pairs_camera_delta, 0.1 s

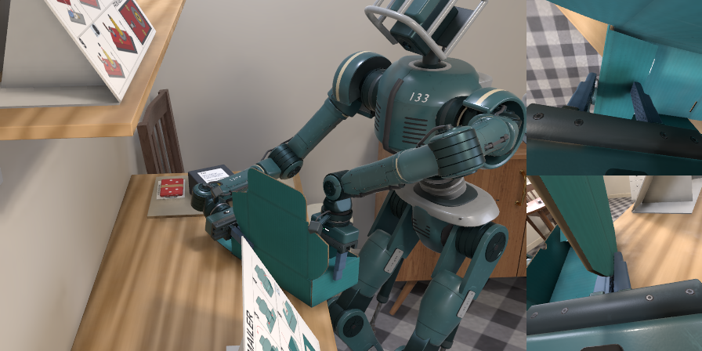R -29 169 1589, 62 53 -58, -78 29 -56, 3. L 149 213 1493, -9 92 38, -62 -35 70, 53. Base. Camera 1670, -2 -91 -42

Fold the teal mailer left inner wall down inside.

R: position x=+0 y=+1 z=+0 rotation rx=+0.5 ry=-0.1 rz=+0.9 grip=-3 | L: position x=-1 y=+15 z=+3 rotation rx=-8.3 ry=-2.1 rz=+3.6 grip=-15
